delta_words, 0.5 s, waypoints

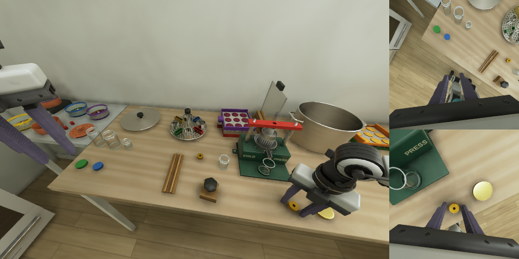R 336 485 159, 0 100 0, 70 0 -71, 48. L -301 224 179, 0 100 0, 82 0 57, 36. Base. Head 0 41. Camera 501, 0 66 75, 100 0 0

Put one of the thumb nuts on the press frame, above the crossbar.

R right 0 close 26 L right 0 B500500500
